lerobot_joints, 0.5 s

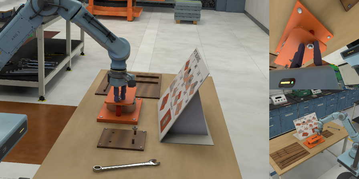R joints -15 34 4 97 -19 58 -138, 562 169 84, 0 0 -100, -58 -81 0, 27. Torso joints 459. Base. Camera 770 -1450 641, -8 95 -30, 99 10 4
{"j1.pos": -15.5, "j2.pos": 34.0, "j3.pos": 4.5, "j4.pos": 96.6, "j5.pos": -18.8, "j6.pos": 57.9, "j7.pos": -138.4, "grip.pos": 37, "t1.pos": 459.1, "forward.pos": 0.0, "left.pos": 0.0, "turn_left.pos": 0.0}

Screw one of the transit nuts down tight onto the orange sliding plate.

{"j1.pos": -16.5, "j2.pos": 34.1, "j3.pos": 3.2, "j4.pos": 96.5, "j5.pos": -18.0, "j6.pos": 57.7, "j7.pos": -134.2, "grip.pos": 0, "t1.pos": 459.1, "forward.pos": 0.0, "left.pos": -0.1, "turn_left.pos": 0.0}
